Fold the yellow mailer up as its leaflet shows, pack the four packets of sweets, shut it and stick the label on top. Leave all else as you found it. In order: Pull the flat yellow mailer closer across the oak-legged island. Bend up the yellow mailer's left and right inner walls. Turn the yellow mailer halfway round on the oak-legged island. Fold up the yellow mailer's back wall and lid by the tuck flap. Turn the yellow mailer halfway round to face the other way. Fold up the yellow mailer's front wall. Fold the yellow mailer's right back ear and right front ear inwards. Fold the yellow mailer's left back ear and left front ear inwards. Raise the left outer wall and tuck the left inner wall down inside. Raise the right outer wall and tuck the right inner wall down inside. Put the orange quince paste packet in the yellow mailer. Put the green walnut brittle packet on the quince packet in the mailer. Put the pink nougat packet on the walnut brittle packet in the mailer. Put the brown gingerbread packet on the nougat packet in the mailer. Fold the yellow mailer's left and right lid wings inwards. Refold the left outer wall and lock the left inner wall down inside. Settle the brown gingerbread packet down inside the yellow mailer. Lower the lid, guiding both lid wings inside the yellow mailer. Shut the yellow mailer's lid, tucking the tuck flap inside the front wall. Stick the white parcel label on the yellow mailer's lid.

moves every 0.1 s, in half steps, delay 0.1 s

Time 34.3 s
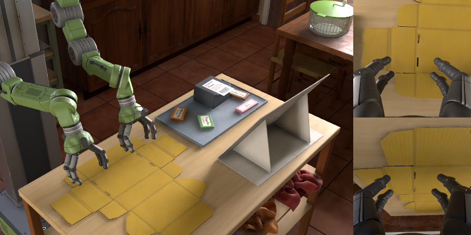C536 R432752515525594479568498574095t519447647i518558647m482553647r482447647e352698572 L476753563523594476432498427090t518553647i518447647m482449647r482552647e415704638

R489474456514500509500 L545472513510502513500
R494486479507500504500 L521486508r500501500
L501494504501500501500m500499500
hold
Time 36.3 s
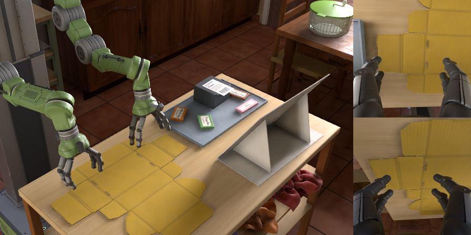C536 R430749509522596485567497574090t519447647i518553646m482553647r482447647e356695567 L482749564517596480431497428126t518574647i518426646m482426646r482574646e420700634

Rt500499500i500501500m500501500r500499500
Rt500494501i500506501m500506501r500494501
Rt500488501i500514501m500514501r500486501
Rt500484500i500518500m500518500r500482500
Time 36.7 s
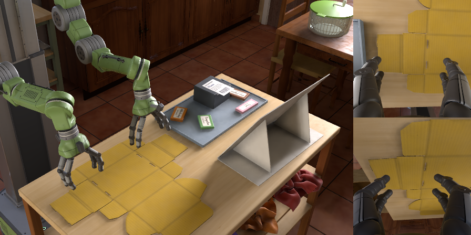C536 R430749509522596485567497574109t519438648i518563647m482563648r482437648e356695567 L482749564517597480431497428126t518574647i518426646m482426646r482574646e420700634

Rt500485499i500514499m500514499r500486499
hold
hold
hold
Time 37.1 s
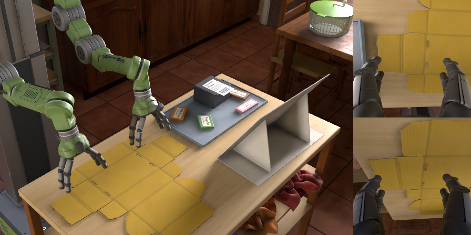C536 R430749509522596485567497574126t519426647i518574646m482574647r482426647e356695567 L482749564517596480431497428126t518574647i518426646m482426646r482574646e420700634

hold
R496500496501500501500t500507500i500494500m500495500r500505500 L504500504501500501500t500494500i500506500m500506500r500494500
R493500490503500503500t500512500i500488500m500489500r500511500 L510500507501500504500t500488500i500512500m500512500r500488500
R492500486503500503500t500511500i500488500m500489500r500511500 L513500507501500504500t500489500i500512500m500512500r500488500
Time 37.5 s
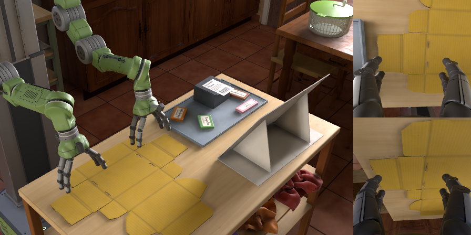C536 R430749508520597486567497574114t519435647i518565647m482566647r482434647e357694566 L483749565515597480431496428115t518565647i518435647m482435647r482565647e421700634

R492502486503500503500t500509500i500488500m500489500r500511500 L514500509503500503500t500491500i500511500m500511500r500489500
R492502488506500503500t500506500i500488500m500489500r500511500 L512502510503500503500t500494500i500512500m500511500r500488500
R492500488t500505500i500488500m500489500r500511500 L512500510503500503500t500494500i500512500m500512500r500488500
R490500487503500503500t500505500i500488500m500489500r500511500 L511500509504500504500t500495499i500512500m500511500r500488500
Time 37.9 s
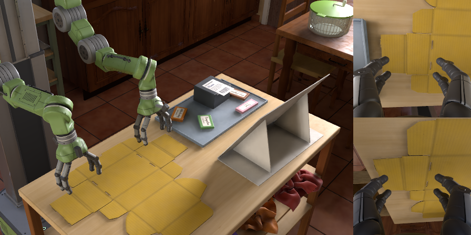C536 R428750505518598489567496574091t519443647i518551647m482553647r482447647e358693563 L486750567512598483431496428092t518557647i518449647m482449647r482551647e424699633

R490500487503500503500t500507500i500488496m500489499r500511499 L511500509503500506500t500493499i500512496m500512496r500488496
R492500488504500504500t500508500i500488491m500489495r500511495 L512500510501500504500t500492500i500512492m500512492r500488492
R492500488504500504500t500508499i500487485m500489489r500511489 L512502510503500503500t500491500i500513486m500513487r500487486
R493500487503500503500t500509498i500489488m500488485r500512485 L513500507503500503500t500491497i500511487m500512487r500489487
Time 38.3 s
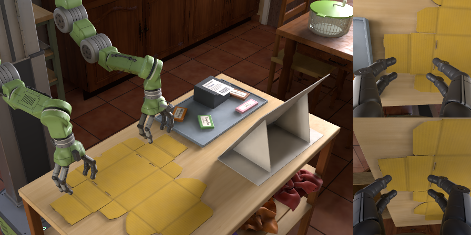C536 R427750502516598492568495574068t519451647i518536638m482539642r482461642e360692560 L488751568509598484431495427069t518548647i518464639m482463639r482537639e427697631

R492500486504500502500t500509494i500490493m500489489r500511489 L511500509503500503500t500491494i500510492m500510492r500490492
R490500487504500502500t500509491i500491498m500489494r500511494 L512500510503500503500t500491490i500509497m500510496r500490497
R492500488503500503500t500510487i500497499m500491498r500509498 L512500510501500504500t500488487i500504499m500506499r500496499
R492500488503500503500t500511489i500496499m500494499r500506499 L511500509501500504500t500489490i500504500m500504500r500496500
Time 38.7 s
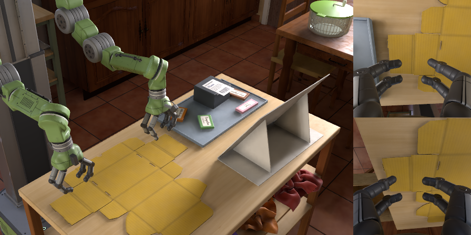C536 R425751499514599495568495573043t519466635i518525631m482525631r482475631e361690557 L492751570506599486431494427042t518532634i518475631m482476631r482525631e430696630

R490502487504500504500t500509493 L511500509504500504500t500491494m500502500r500498500
R492500486t500507498 L513500507504500504500t500494498i500502500
R493500487503500503500t500496502i500498499m500497499r500503499 L514502509503500503500t500495500
R492500488504500502500t500504498i500491496m500491496r500509496 L512502510503500503500
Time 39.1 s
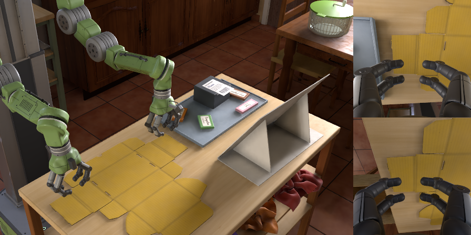C536 R424751496512599497568494573034t519473631i518523630m482523630r482477630e362689554 L494752572503599488432494427033t518525631i518476631m482477631r482523631e433694629

R490500490504500502500t500502499i500499500m500499500r500501500 L512500510503500503500t500498500
R490500487503500503500t500508497i500495499m500496499r500504499 L511498509501500504500
R492500486503500503500t500503500i500504502m500505502r500495502 L511500509501500504500
R492502488504500504500 L511502509503500503500
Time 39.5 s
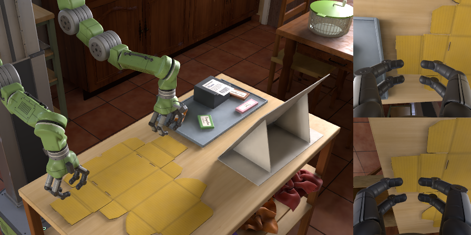C536 R422752493509600500568493573026t519478630i518520629m482520630r482480630e364687551 L497752574500600490432493427031t518523631i518477631m482477631r482523631e436692628

R492502488 L511502509503500503500
R492502488503500503500i500502501 L511502509503500503500
R492502488504500502500 L511502509503500503500
R492502488504500502500 L510502510501500504500
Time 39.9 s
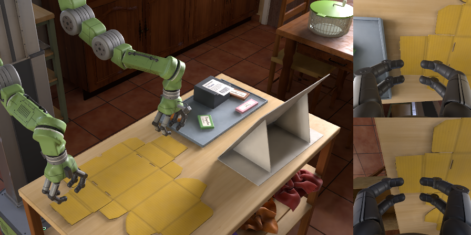C536 R421753490508600503568493573029t519477630i518522631m482523630r482477630e365686547 L500753575498600492432493427031t518523631i518477631m482477631r482523631e439691627

R490506490503500503500 L511502509501500504500
R493506490503500503500 L510506510
R492508491 L511508509501500501500
R492506491 L507510507501500501500
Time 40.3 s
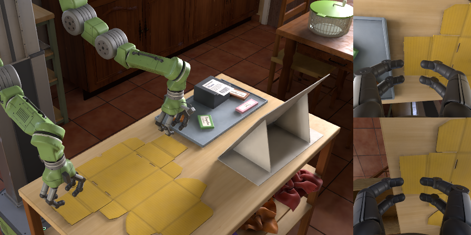C536 R419754488506600505568492573029t519477630i518523631m482523630r482477630e366685544 L502754577495600493432492427031t518523631i518477631m482477631r482523631e442689627

R492510494501500501500 L504510507
R496512496 L503510506
R496512498 L503512506
R496512498 L501514504
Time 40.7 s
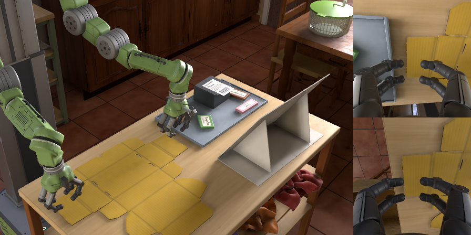C536 R418757487505600506568492573029t519477630i518523631m482523630r482477630e366685543 L503758578495600494432492427031t518523631i518477631m482477631r482523631e443690627

R496512498 L501512504500500500500
L501506504
R497500500
hold
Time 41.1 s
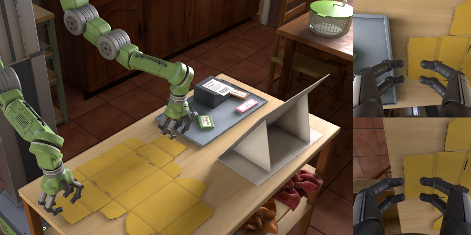C536 R418759486505600506568492573029t519477630i518523631m482523630r482477630e366685542 L504759578495600494432492427031t518523631i518477631m482477631r482523631e444690626

R497498503
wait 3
L497498503
R497496503
hold
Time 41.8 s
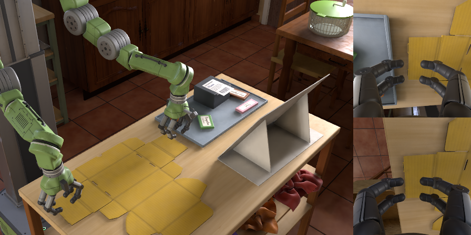C536 R418759486505600506568492573029t519477630i518523631m482523630r482477630e366685543 L504759578495600494432492427031t518523631i518477631m482477631r482523631e444690627

hold
hold
R496514501 L499512499500502500500
R493530504500502500500 L500528494
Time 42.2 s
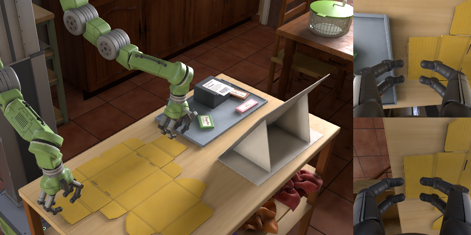C536 R417761486505600506568492573029t519477630i518523631m482523630r482477630e366686542 L504761578494600494431492428031t518523631i518477631m482477631r482523631e444690626

R491536505499504499500 L502536493500504500500
R491534503499504499500 L502534493
R494528503 L500528497
R496520501 L499520501
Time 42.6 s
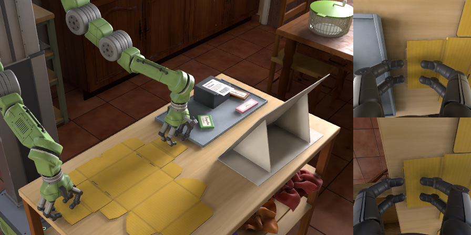C536 R416767487506600506570492571029t519477630i518523631m482523630r482477630e366689543 L504767576494600494431492429030t518523631i518477631m482478630r482523631e446691625

R497512503 L497512503
hold
Lm500498501
L500504506m500497501
Rt499500501 L498504504
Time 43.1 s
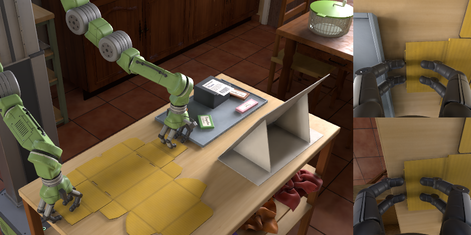C536 R416769487506600505570492571029t519477630i518523630m482523630r482477630e366689543 L504768576495600494430493429029t518523631i518478630m482479630r482523631e446691624

R505500506r500500501 L494504503i500498501m500496501
R508500509i500501501 L490502498
R511500512500498500500t500499501 L487500495
R511498512 L487498495m500498501
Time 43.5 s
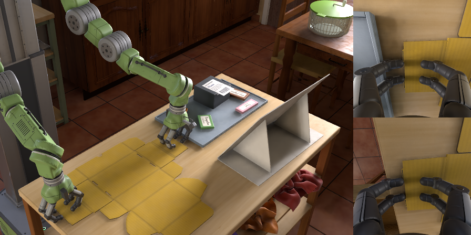C536 R418768488505600505569493572033t518474631i518523631m482523630r482477631e366689543 L503768575495600494430492429034t518523631i518474631m482476631r482523631e445691624

R508498509 L489498497i500502500m500501500
R505496506t500504499 L493496498i500505499e499504499
R505488506i500500499r500501499 L493490498i500507498e499504499
R504480507t500506498 L493480498i500508498m500503499
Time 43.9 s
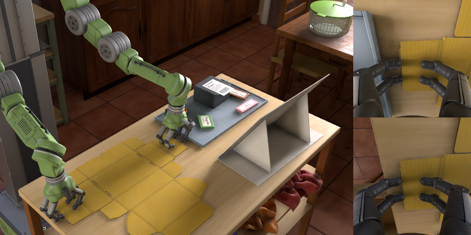C536 R418768488505600505569493572035t518473632i518523631m482523630r482476632e367689543 L502768575495600494431492428036t518523631i518471632m482474632r482523631e444692624

R505474509t501507498 L493476496i500509497
R505476511t501508497 L490476495500500500500i500510497m500504498
R510476510t501509496 L487476493i500511496m500505498
R510478510t500510495 L487478493i500512496
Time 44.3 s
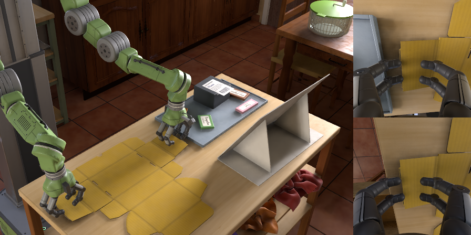C536 R419762489505600505569493572035t519472632i518523630m482523630r482477630e366687544 L502762574496600494431493428036t518523631i518471632m482475631r482523631e443691625

R510480513t500511495 L488482490i500513495m500506498
R512480516t499512495 L485482487i500514495
R518476522 L478474482i500515495m500506498
R526470528t499512496 L471470475i500515495
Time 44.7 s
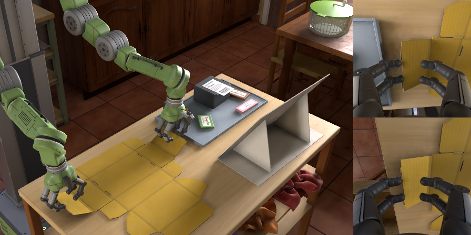C536 R420757490505600505569493572033t518474630i518523630m482523630r482477630e367686545 L500757573496600494431493428034t518523631i518473631m482476631r482523631e442690624

R533470535t500512496 L465472469i500515495m500505498
R536478538t500511498 L463480466i500514497
R536488538t500506500e515500513 L461490465
R536492538t500501502e515502513 L461492465i500504502m500497501
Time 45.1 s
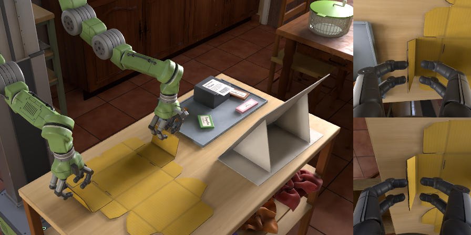C536 R428751498505600505569493572020t518487625i518523630m482523630r482477630e369684548 L493751565496600494431493428019t518523631i518488625m482481629r482523631e439688621

R536496538t500497504e515500513 L463496466500500503500i500499504
R533500538501500499500t500495505e515500510 L463500466498500504500i500496504
R533508538503500497500t500493505 L463508469i500494504m500498501
R532516536504500496500t500493505 L464514468497500503500i500493504
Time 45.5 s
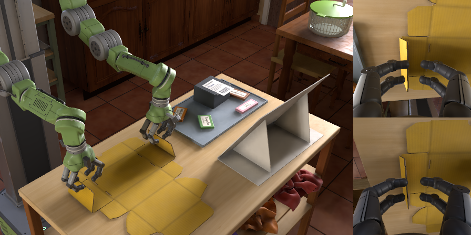C536 R434751504506600506569492572023t518484628i518523630m482523630r482477630e372684551 L487751558494600494431491428022t518523631i518485628m482478630r482523631e437688619

R529524533t500492504 L467524471496500504500i500493504
R520528527503500497500t500492504 L477526478i500492503
R494508500t500493503 L501506504500500500500i500492503
R471480472499500499500t500496501 L527480529i500493502
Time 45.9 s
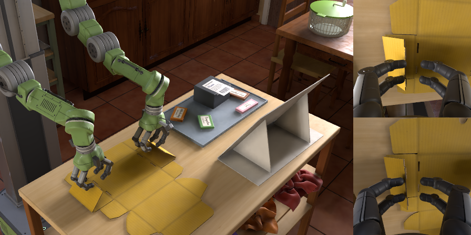C536 R438755508507599508569489572032t518475632i518523630m482523630r482477630e373685552 L483755555493599492431490428028t518523631i518479631m482477631r482523631e435688617

R457474458502500496500t500499500 L541474546497500503500i500494502e522498520
R453484456509500492500t500505498i500498500m500498500 L544484552491500508500t500496500i500499500r500497500e529500525
R450498453516500485500t500508498i500495500m500495500e489494477 L547498552484500515500t500498499i500504498m500502499r500497499e539502529
R453510453520500481500 L545512548478500521500t500495498i500510495m500507497r500493497
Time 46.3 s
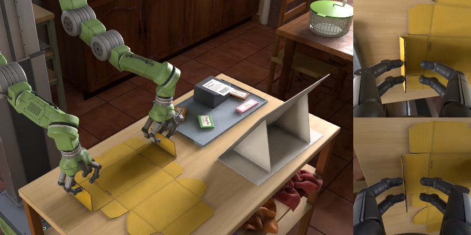C536 R428752499513598514568481571027t518478631i518522630m482521630r482477630e368684547 L492752565487598486432481429029t518521630i518476632m482477630r482521631e441689623

R467528468525500477500t500501499i500498499m500498499r500503499 L532528533475500523500i500510496m500508497r500494497
R484536483523500475500t500504497i500493496m500493496r500510496 L515536519475500523500t500496499i500508497m500507498r500494498
R492526494515500483500t500499500i500499500m500499500r500502500 L505524509484500515500t500502502i500499502m500499502r500501502
Ri500499500m500499500r500501500 L501506504t500501501i500500501m500500501r500499501
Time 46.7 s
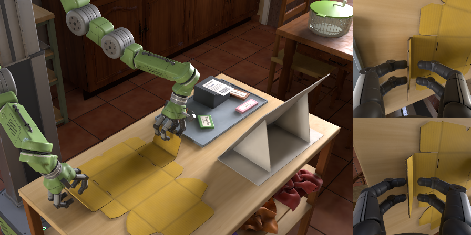C536 R425758494528592529563460566017t518483629i518516628m482515628r482483628e364685539 L496758569472591471437460434017t518517629i518485628m482484628r482515628e449689627

Rt500503499i500494499m500494499r500505499 L497498503t500496499i500507498m500507498r500493498
Rt500504501i500499502m500499502r500503502 Lt500498500i500501501m500501501r500499501
Rt500505501i500497502m500497502r500503502 Lt500495501i500503502m500503502r500497502
Rt500503501i500497502m500497502r500503502 Lt500496502i500502503m500502503r500498503
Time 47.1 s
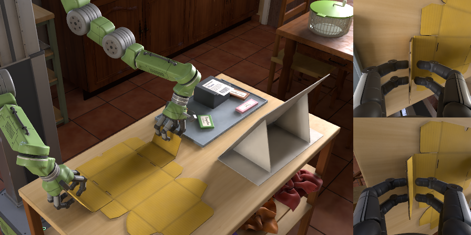C536 R424758494528592529563460566012t518486630i518514630m482514631r482485631e363685539 L496758569472591471437460434012t518514630i518487630m482486630r482513630e449689627

Rt500504500m500495500r500505500 Lt500496501i500504501m500504501r500496501
Rt500504500i500495500m500495500r500505500 Lt500496500i500505500m500505500r500495500
Rt500504500i500495500m500495500r500505500 Lt500496500i500505500m500505500r500495500
Rt500504500i500495500m500495500r500505500 Lt500496500i500505500m500505500r500495500
